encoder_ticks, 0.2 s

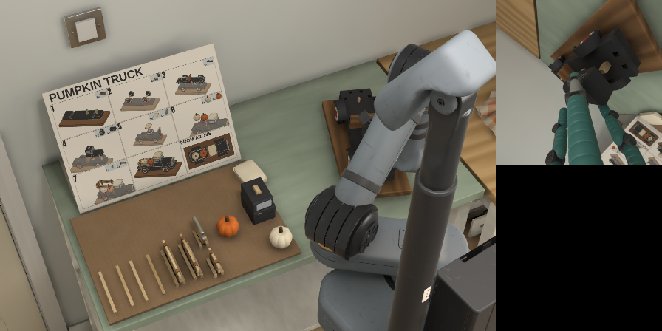R joints -47 117 45 133 119 60 -104, 468 -247 155, 71 -36 -60, -54 27 -80, 63. Torso joints 829. Base. Camera -516 731 1519, 58 -36 -73, -55 -83 -2
1517,3384,2560,3562,3397,2732,860,63,829,0,0,2048

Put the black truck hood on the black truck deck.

1508,3389,2580,3559,3415,2744,837,47,829,0,0,2048
